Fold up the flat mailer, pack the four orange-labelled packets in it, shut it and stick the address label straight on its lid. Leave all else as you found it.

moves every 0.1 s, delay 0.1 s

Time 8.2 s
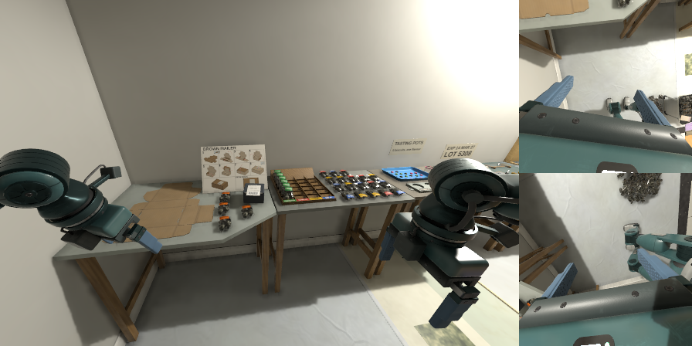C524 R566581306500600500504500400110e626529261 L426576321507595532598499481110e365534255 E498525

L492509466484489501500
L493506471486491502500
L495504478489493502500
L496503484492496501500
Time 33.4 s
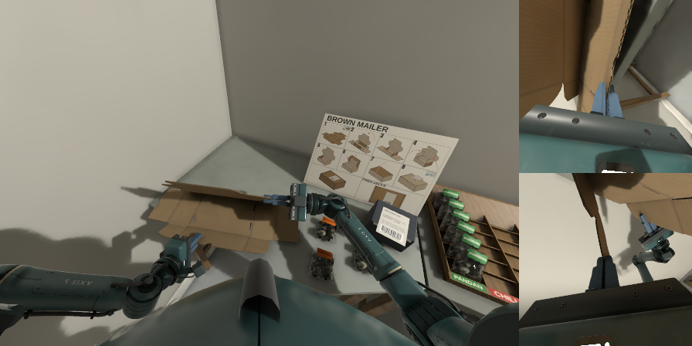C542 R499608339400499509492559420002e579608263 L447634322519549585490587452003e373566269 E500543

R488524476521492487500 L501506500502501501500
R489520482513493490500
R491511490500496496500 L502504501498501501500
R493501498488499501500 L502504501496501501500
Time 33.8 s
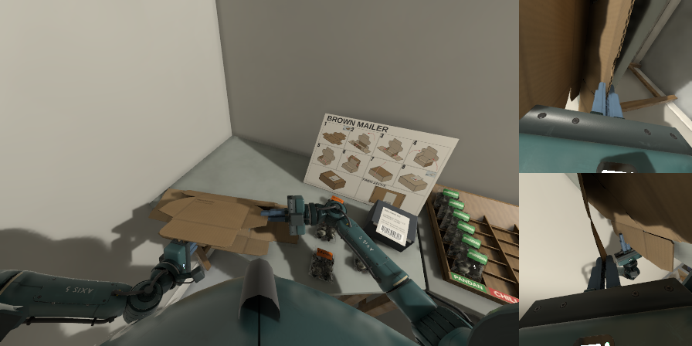C542 R497616331401513504509583445005e582608260 L447634322520544588491590457003e374568268 E500543

R495490508478502506500 L502503502494500502500
R497480518472504510500 L503502503492500503500
R499476527469506513500 L503502503490500503500
R501474533469507513500 L503501503488501503500
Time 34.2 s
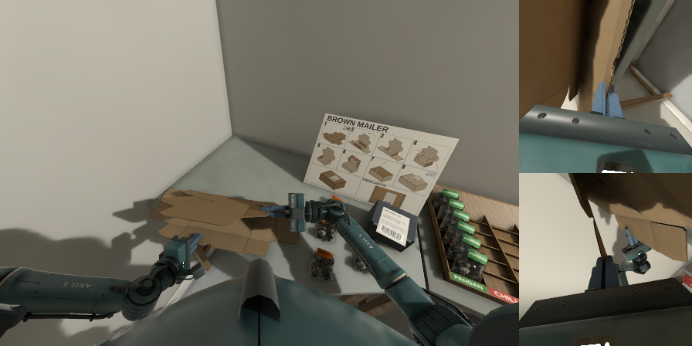C542 R498612335400505506498568427003e581608262 L447634322520550585489587452003e373566268 E500543

R502481535468507511500 L503501504485501504500
R503489536468506510500 L503501504483502504500e501483515
R505495537467505509500 L503501505481502505500
R506496539467504508500 L503500506478502506500
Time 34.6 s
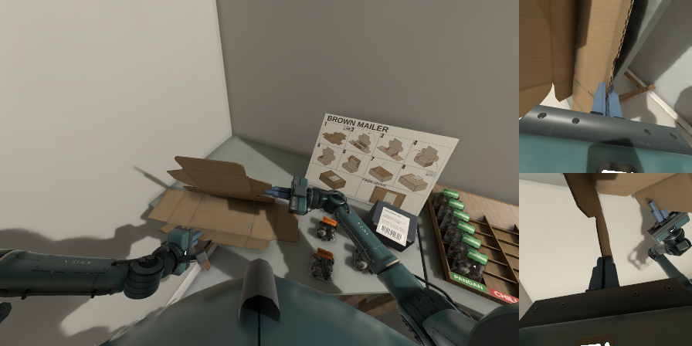C542 R501603350402493519480527406002e578606268 L447632324516566573487575435003e373560272 E500543

R507500541467504508500 L503500507474502507500
R507503541469505507500 L503500507474502507500
R505503528479504505500 L503501504481502505500
R501502511
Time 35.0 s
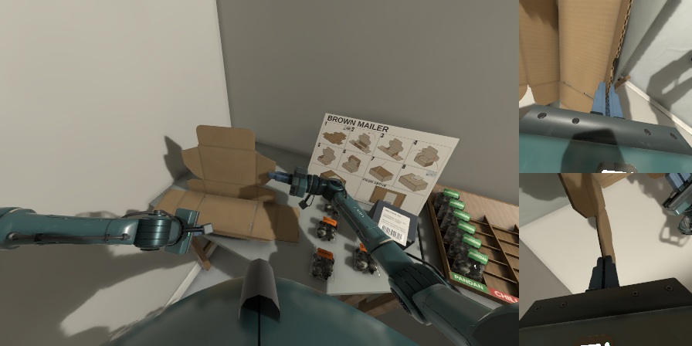C542 R504601367404493528473480406002e577601279 L448630326511588546481548414003e376550282 E500543

R499500502498500501500
hold
R499500500499500501524 L502505499
R506500498 L502505502489501504500
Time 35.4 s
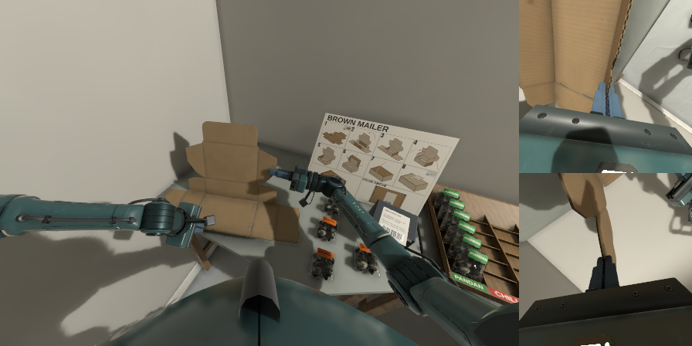C542 R505602370405494530473472408002e577600280 L448630327510591541481542411003e377548283 E500543

R516501495 L502504506477501507500e520494525
R531503492500500500500 L503504506477502506500
R543504487 L502505503486502503500
R536502488 L501506500494502502500
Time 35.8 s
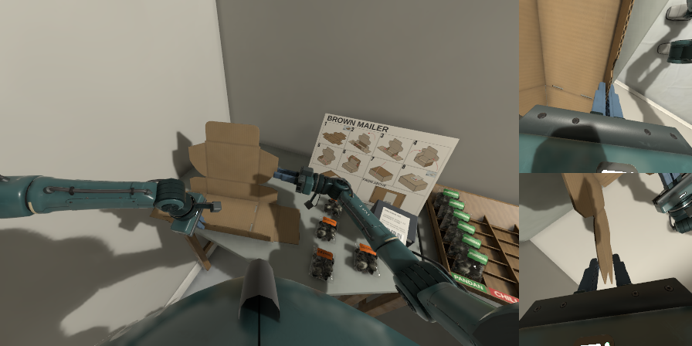C542 R512603367405494530472472408026e581601277 L448629329504598519479520404003e382546290 E500543

R517501494
L501506498
hold
hold
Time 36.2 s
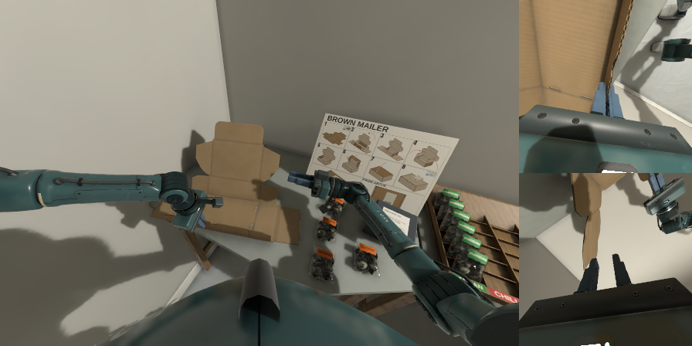C542 R522603364405494530472472408026e586600273 L449629330504599515479516404003e384546292 E500543

hold
R499501501510497491474 L500505498
R500502501521493483500 L500503498
R500503501525492480500
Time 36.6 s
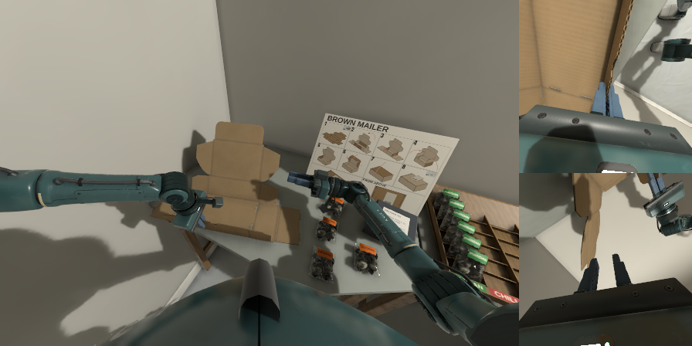C542 R521603364404497528473479406025e587599274 L449629330504599515479516404003e384546292 E500543

R500505500525492479500
R500506500524492479500
R500507501524492479500
R499509502524492479500
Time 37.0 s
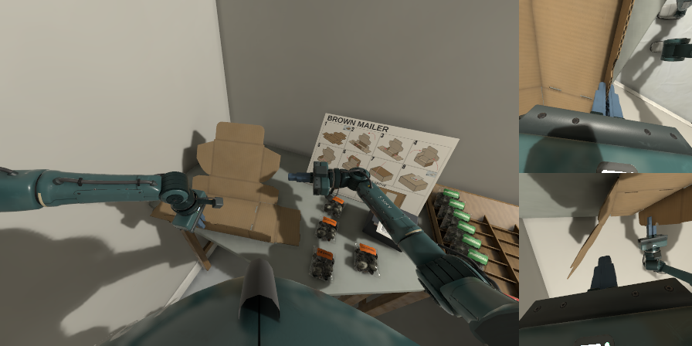C542 R521605364404518519485522404000e589594280 L449629329504599515478515404003e384546292 E500543

R499511502524493479500
R500512502525493480500
R500513502525492480500
R499514502524492479500
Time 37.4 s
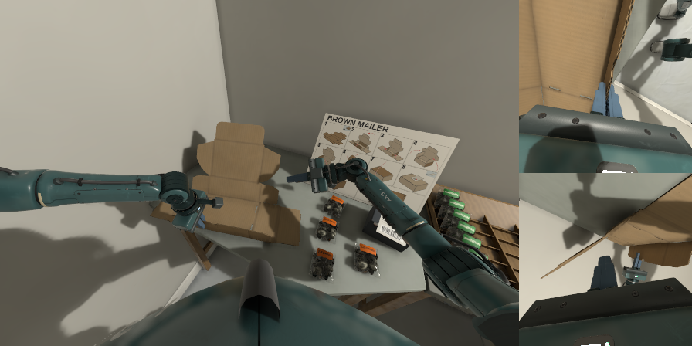C542 R521610365411540520508558419000e592591282 L449629329504599515478515404003e384546292 E500543

R499515503524493479500
R499516503524493480500
R499517503524492480500
R499516503524492480500
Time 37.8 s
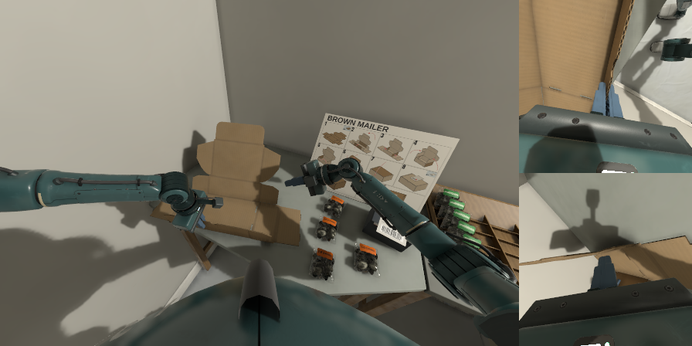C542 R521616366424558529537576447000e594589282 L449629329504599515478515404003e384546292 E500543

R498516503524493480500
R496521505520494483500
R492526507515495487500
R483529510508498493500
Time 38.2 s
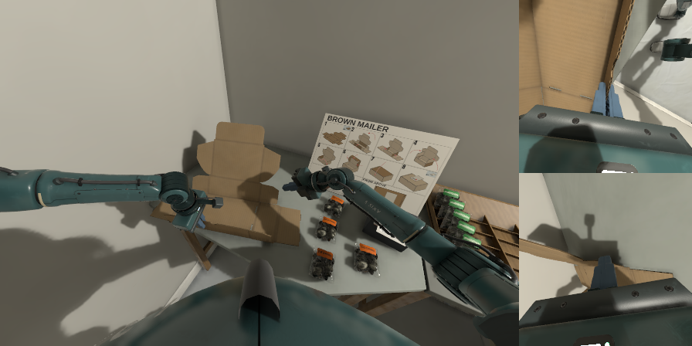C542 R519624368438565543564574480000e595590281 L449629329504599515478515404003e384546292 E500543

R476528510e473513507
R480515496499499501500e484510500
R487502479498498502500
R487501467498498503500
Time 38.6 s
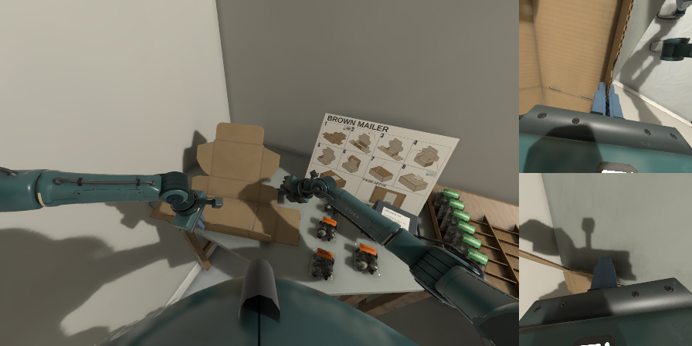C542 R513633371440565547568572487000e587594282 L448629329503599514479514403003e384546291 E500543

R488500468499499503500
R487500470500500500500
R485499473501502496500
R480498478501504490500
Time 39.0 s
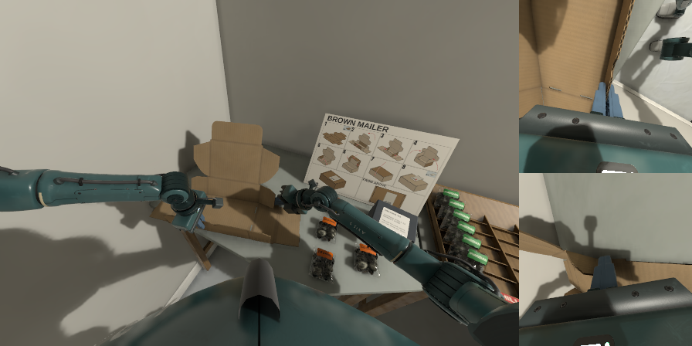C542 R508632358438564546567574487000e591596275 L448629329503599514478514403003e384546292 E500543

R475496485502505485500
R472493494501504482500
R472492503499503480500
R474492511499502481500e455495532
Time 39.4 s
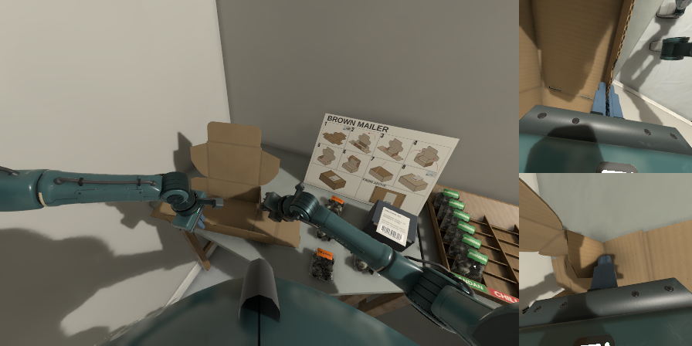C542 R498631351455574551579559484000e581601277 L448629329503599514478514404003e384546292 E500543

R476495516498500483500e459486535
R480498521497499486500e468475538
R484502525497500488500e474469537
R489508527497500492500e478470531
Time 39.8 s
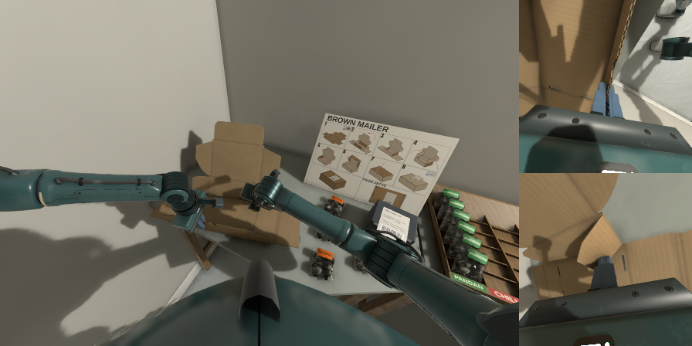C542 R487629357477584549592536482000e564595292 L449629329503599514478514404003e384546292 E500543

R493512525497499495500e483475523
R498508516e491485512
R500503505500500499500
R500501500
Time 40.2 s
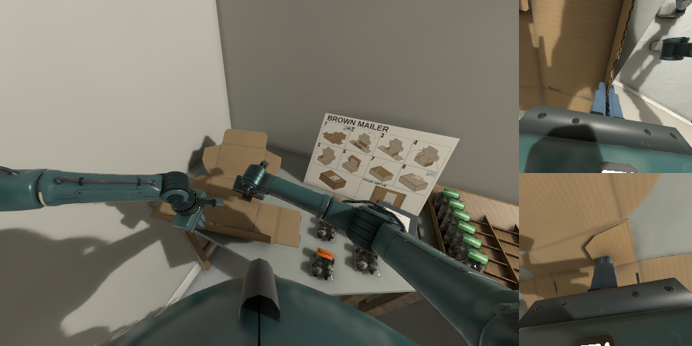C542 R484632367485588546595527481000e556584302 L449629329503599514478514404003e384546292 E500543

hold
hold
hold
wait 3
R507491487500500503500
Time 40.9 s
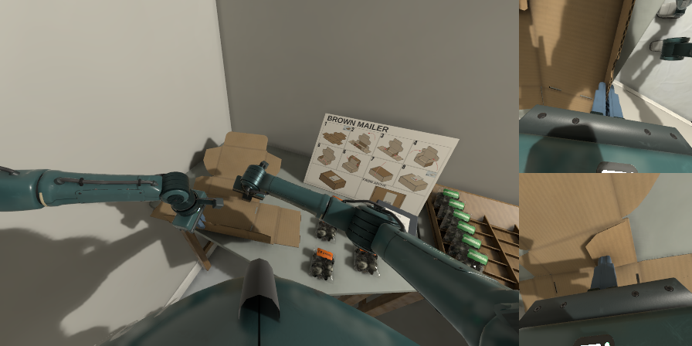C542 R484632367485587546595526481000e556584302 L449629329503599514478514404003e384546292 E500543

R516480472500500505500
R526479464499499506500
R531483460497498506500
R535488457495498506500
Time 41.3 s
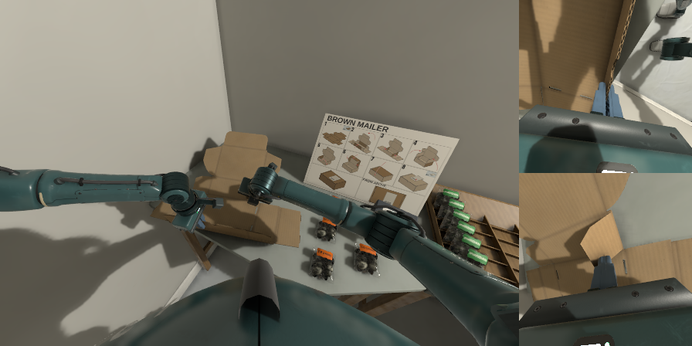C542 R490626357479586546593532482000e569586299 L448629329503599514478515404003e384546292 E500543

R536492455495499505500e547504473
R534497452495499502500e541503472
R530501450496499499500e535501474
R522504448496499498500
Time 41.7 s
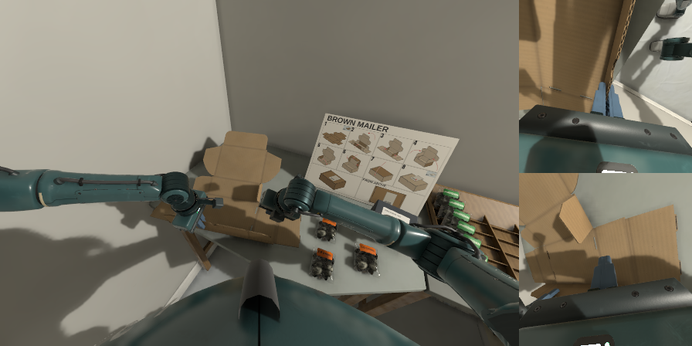C542 R505622337472587540591537482000e589587288 L448629329503599514478514404003e384546292 E500543

R511507448495498498500
R490515458494498499500
R472520474494498501500
R470513497494498501500
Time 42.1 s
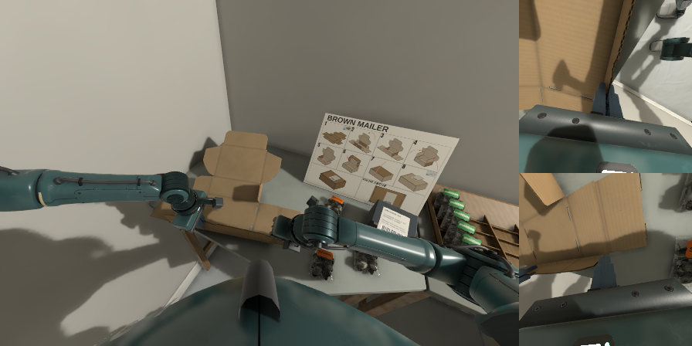C542 R509625316473590534592534482000e596589280 L448629329503599514478515404003e384546292 E500543

R479502517496498501500
R490496529497499501500
R497495532497499501500
R495495533e488495513
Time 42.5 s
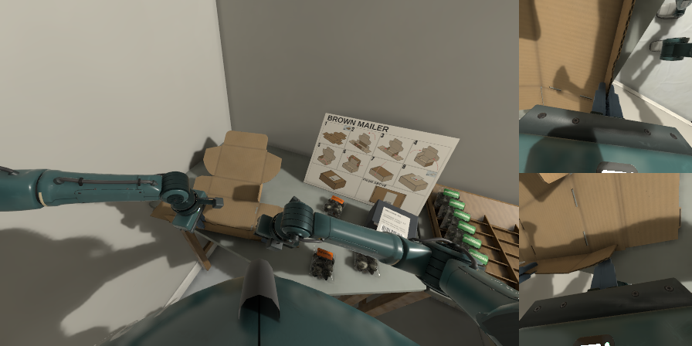C542 R500628320471592527592534481000e587591286 L449629329503599514478515404003e384546292 E500543

R488496531499499500500 L500503499499501500500
R479497524498499500500
R472498517497499501500
R469500508497499501500
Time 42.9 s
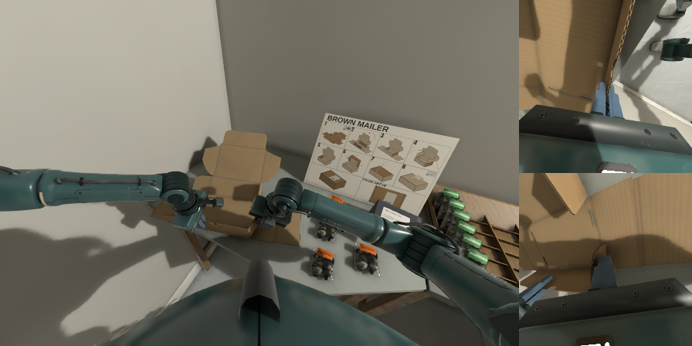C542 R495626333471593523592534482000e579589292 L449629329503599514479515403003e384546292 E500543

R468501499497499501500
R470502489
R475503483498499501500
R485503488
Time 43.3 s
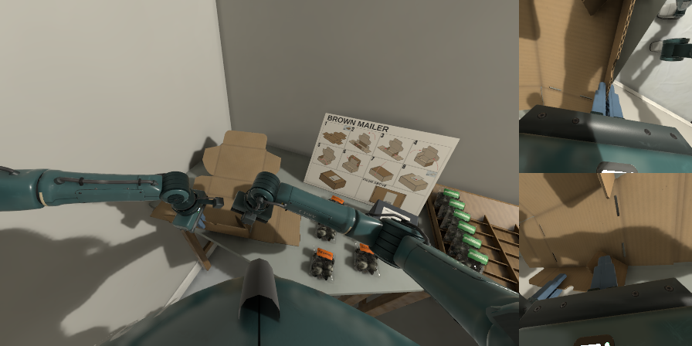C542 R481626333469593518592534481000e567589296 L449629329503599514478515403003e384546292 E500543

hold
R500500499
hold
hold
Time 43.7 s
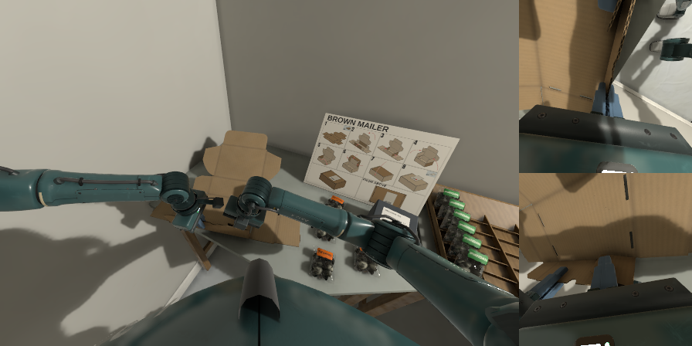C542 R477627330469593517592534482000e565589296 L449629329503599514478515403003e384546292 E500543

R512495510501501500500e508498499
R526487519502501500500e518494500
R536479516502500502500e531492498
R541474508502500504500
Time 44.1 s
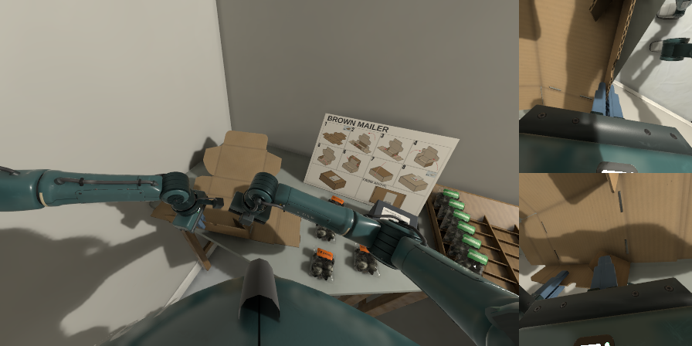C542 R483625334469593519592535481000e569589296 L449629329503599514478515404003e384546292 E500543

R545476504502501506500
R548482503502501508500
R551492504501500507500 L499501500499501499500
R551500507501500506500 L499500500499501498500
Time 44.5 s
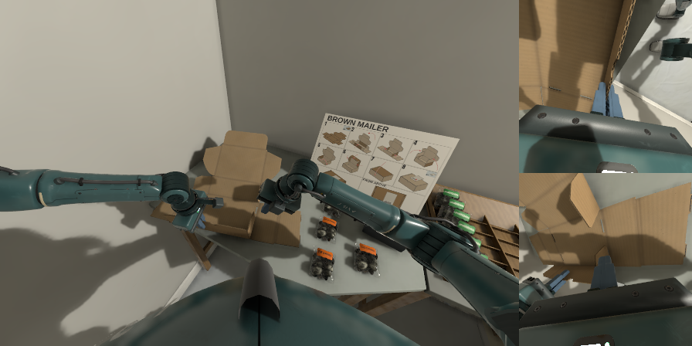C542 R502614336461589522588543482000e589585291 L449629329503599514478514404003e384546292 E500543

R551504509501500505500e539491469 L498497500499500496500
R551507508502500505500 L498495500499500494500
R549514504502500506500 L497495501498500494500
R543522500501500507500 L498495501498500494500
